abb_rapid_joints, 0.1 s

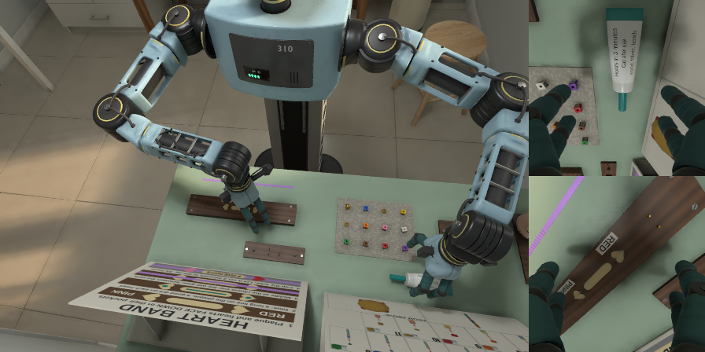R joints 78 24 -89 107 78 -90 34, 392 -21 58, 0 0 -100, 65 76 0, 112, tips 19 -66 131, 19 66 131, -19 66 131, -19 -66 131. L joints 59 75 -59 92 -90 87 21, 465 412 84, 1 -14 -99, 99 11 0, 89, tips 19 52 131, 19 -54 132, -19 -54 131, -19 54 131. Torso joints 634. Base. Camera 726 203 862, -46 -22 -86, -26 96 -10
T_ROB_R: MoveAbsJ [77.6,23.7,-88.8,107.2,77.8,-89.9,33.6], vmax, fine, tool0;
T_ROB_R: g_MoveTo 111.7;
T_ROB_R: Set_thumb [18.5,-65.7,131.0];
T_ROB_R: Set_index [18.6,66.3,131.1];
T_ROB_R: Set_middle [-18.6,66.4,131.2];
T_ROB_R: Set_ring [-18.6,-66.2,131.5];
T_ROB_L: MoveAbsJ [58.6,74.9,-59.4,92.2,-90.3,87.3,21.3], vmax, fine, tool0;
T_ROB_L: g_MoveTo 89.3;
T_ROB_L: Set_thumb [18.6,51.7,131.2];
T_ROB_L: Set_index [18.6,-53.8,131.5];
T_ROB_L: Set_middle [-18.6,-53.7,131.5];
T_ROB_L: Set_ring [-18.6,54.1,131.5];
Set_torso [634.0];
Set_base [0.0,0.0,0.0];

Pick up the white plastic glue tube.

T_ROB_R: Set_thumb [18.5,-66.0,131.0];
T_ROB_R: Set_index [18.6,65.9,131.2];
T_ROB_R: Set_ring [-18.6,-66.1,131.5];
T_ROB_L: MoveAbsJ [57.8,73.1,-60.0,89.9,-91.3,86.1,20.4], vmax, fine, tool0;
T_ROB_L: g_MoveTo 68.0;
T_ROB_L: Set_thumb [18.6,39.7,131.2];
T_ROB_L: Set_index [18.6,-42.8,131.5];
T_ROB_L: Set_middle [-18.6,-42.7,131.5];
T_ROB_L: Set_ring [-18.6,43.1,131.5];
